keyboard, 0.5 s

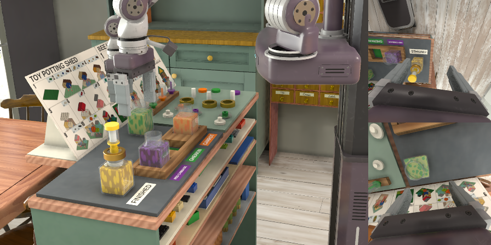R -229 516 1636, 0 100 0, -35 0 -94, 94. L -124 380 1128, -1 100 0, -48 0 -88, 94. Base. Camera 1534, -2 36 93, 100 4 0

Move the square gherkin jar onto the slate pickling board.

R> d46 f5 w10 e1 L> d1
